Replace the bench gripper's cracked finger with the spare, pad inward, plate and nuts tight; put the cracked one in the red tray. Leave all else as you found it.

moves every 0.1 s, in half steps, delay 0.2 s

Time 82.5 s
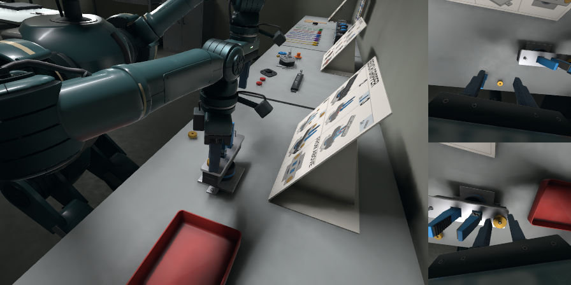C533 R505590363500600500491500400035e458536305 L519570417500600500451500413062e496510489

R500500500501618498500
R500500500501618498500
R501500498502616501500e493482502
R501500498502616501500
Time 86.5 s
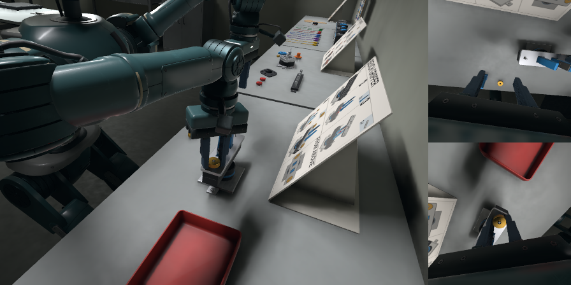C533 R505591363500600500410500457027e457534306 L519570417500600500451500413062e496510489

R502500499498384499500e504510499
R504500499498382499500
R504500499498390499500
R504500499498434499500
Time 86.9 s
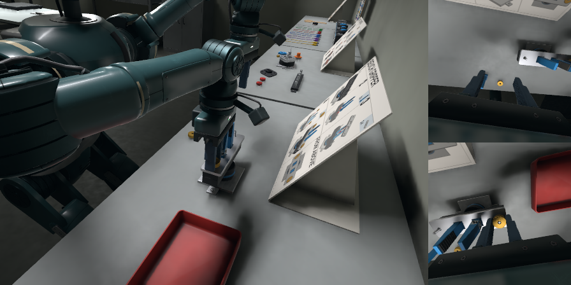C533 R505591363500600501476501403027e457536305 L519570417500600500451500413062e496510489

R504500499498478499500
hold
hold
R504500499499500498510
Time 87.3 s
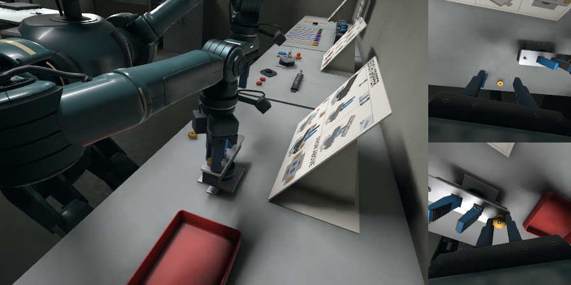C533 R505590363499600500528500404027e458539305 L519570417500600500451500413062e496510489

R504500501499500498509
R502500501500502500500
hold
R500500500500508500500
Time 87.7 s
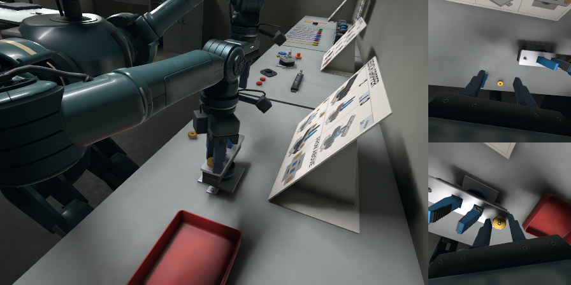C533 R505590363500600500528500404036e458538305 L519570417500600500451500413062e496510489

R500500500500550500500e497486503
R500500500500594500500
R500498500500612500500
R500500500500618500500
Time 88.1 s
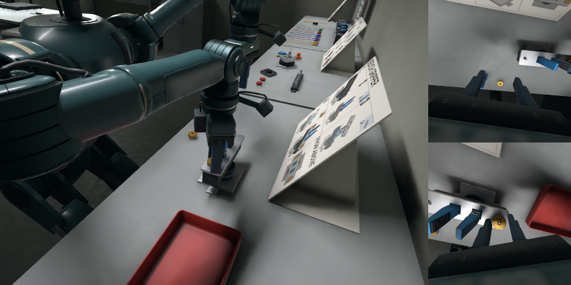C533 R505590362500600500502500400036e458537305 L519570417500600500451500413062e496510489

R500500500501618498500e495482503
R500500500501614498500
R500498500500616500500
R500500500500616500500e498484506
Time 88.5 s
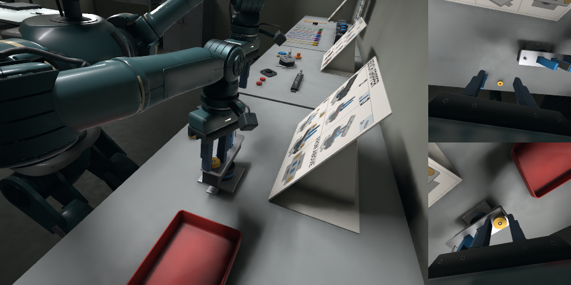C533 R505590363500600500423500436036e457534306 L519570417500600500451500413062e496510489

R500500500501616498500
R500500500502618499500e493482502
R500500500502618499500
R500500500500616500500
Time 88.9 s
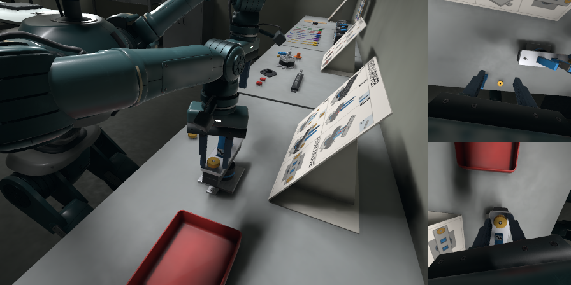C533 R505590363500600500402500520036e456531307 L519570417500600500451500413062e496510489

R498500499500616500500e496480507
R500498500500616500500
R500498500500616500500
R500500500501616498500e493480508
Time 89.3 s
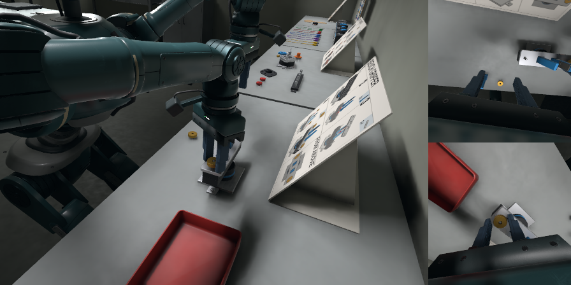C533 R505590363500600500455500589036e455527308 L519570417500600500451500413062e496510489

R500500500501618498500
R500498500500616500500
R500500500500616500500e495474511
R500500500500616500500
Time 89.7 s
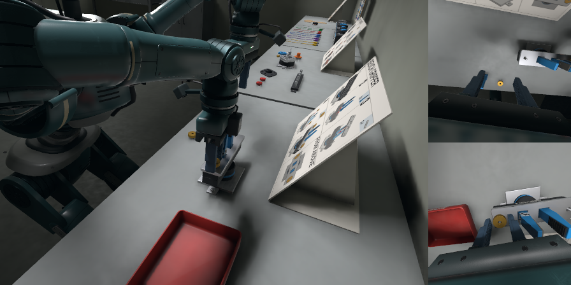C533 R505590363500600500541500591036e454523309 L519570417500600500451500413062e496510489

R500498500501618498500
R500500500501608498465
R500500500500568500500
hold
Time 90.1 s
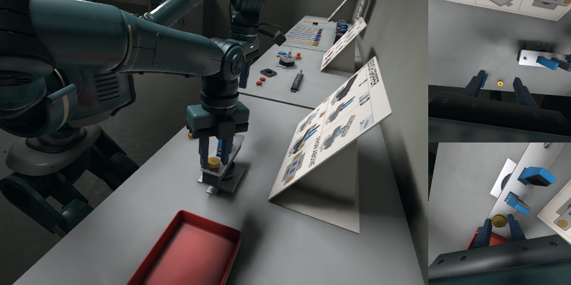C533 R505590363500600500597500525036e453518312 L519570417500600500451500413062e496510489

R502500501
R502500501500492500500
R502500501500450500500e501506496
R502500501500404500500
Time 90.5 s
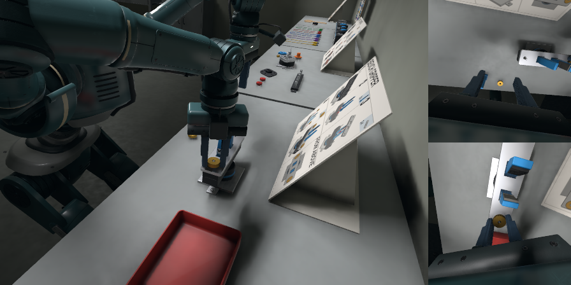C533 R505590363500600500600500507027e453516313 L519570417500600500451500413062e496510489

R502500501500384500500
R502500501499382502500
R502500501499384502500e505520491
R500500500499384502500
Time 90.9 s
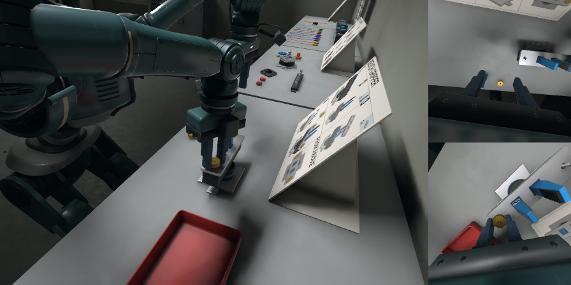C533 R505590363500600500572500570027e453520311 L519570417500600500451500413062e496510489

R500500500500384500500
R500500500500384500500e504518493
R500500500498382501500
R501500498498384499500
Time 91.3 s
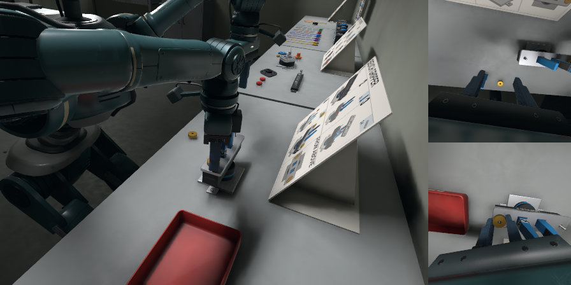C533 R505590363500600500490500599027e455525308 L519570417500600500451500413062e496510489

R501500498500382500500e502516492
R501500498498384499500
R501500498498384499500
R501500498498384499500
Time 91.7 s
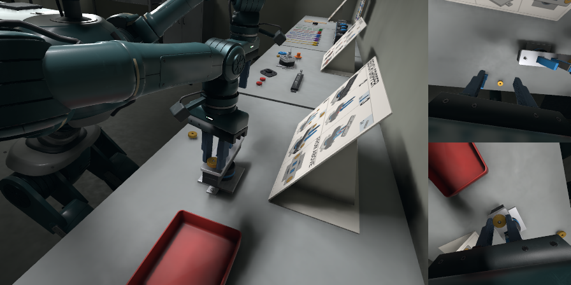C533 R505590363500600500416500554027e456528307 L519570417500600500451500413062e496510489

R501500496498384499500e503512497
R503500497498384499500
R503500497498384499500
R503500497498382499500e502510499
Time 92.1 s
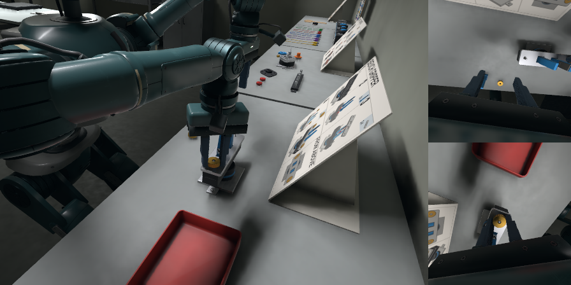C533 R505590363500600500405500469027e457532306 L519570417500600500451500413062e496510489

R503500497498384499500
R502500499498384499500
R502500499500384500500e502510499
R504498499500394500500
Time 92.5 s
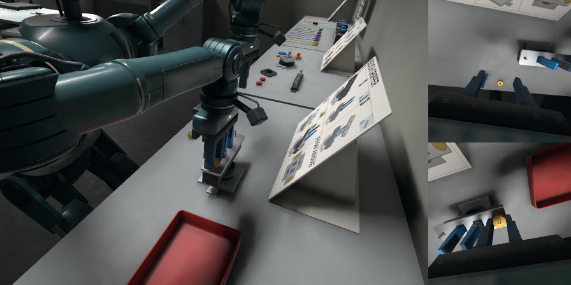C533 R505590363500600500466500406027e457535305 L519570417500600500451500413062e496510489

R504492499498432499500
R502488501
R502490501
R502496501501500498500
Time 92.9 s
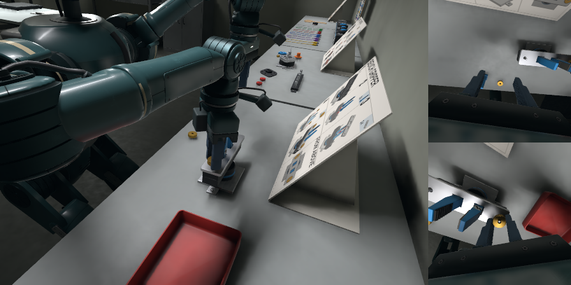C533 R505589363499600500528500404027e458538305 L519570417500600500451500413062e496510489

hold
hold
R505480497500510500500
R513464491500526500500
